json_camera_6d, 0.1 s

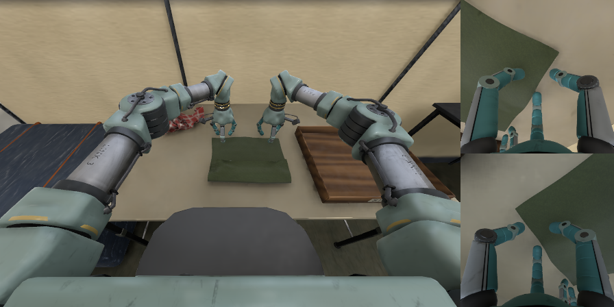R 180 -85 715, 0 64 77, -88 37 -31, 48, tips 0 -32 146, 27 16 147, -28 16 146. L -31 -86 717, 0 64 77, -85 -40 34, 48, tips 0 32 147, 28 -16 147, -27 -16 146. Base. Head 0 50. Camera 528, 0 -64 -77
{"right": {"position": [0.180, -0.085, 0.715], "rotation": [0.479, 0.674, -0.562, -0.878, 0.366, -0.309], "gripper": 0.048, "thumb": [0.000, -0.032, 0.146], "index": [0.027, 0.016, 0.147], "middle": [-0.028, 0.016, 0.146]}, "left": {"position": [-0.031, -0.086, 0.717], "rotation": [-0.522, 0.653, -0.549, -0.853, -0.399, 0.337], "gripper": 0.048, "thumb": [0.000, 0.032, 0.147], "index": [0.028, -0.016, 0.147], "middle": [-0.027, -0.016, 0.146]}, "base": [0.000, 0.000, 0.000], "head": [-0.001, 0.871]}

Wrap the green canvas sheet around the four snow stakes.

{"right": {"position": [0.180, -0.076, 0.728], "rotation": [0.479, 0.675, -0.561, -0.878, 0.367, -0.308], "gripper": 0.048, "thumb": [0.000, -0.032, 0.146], "index": [0.028, 0.016, 0.147], "middle": [-0.028, 0.016, 0.146]}, "left": {"position": [-0.031, -0.075, 0.728], "rotation": [-0.522, 0.654, -0.548, -0.853, -0.399, 0.336], "gripper": 0.048, "thumb": [0.000, 0.032, 0.147], "index": [0.028, -0.016, 0.147], "middle": [-0.027, -0.016, 0.146]}, "base": [0.000, 0.000, 0.000], "head": [-0.002, 0.871]}
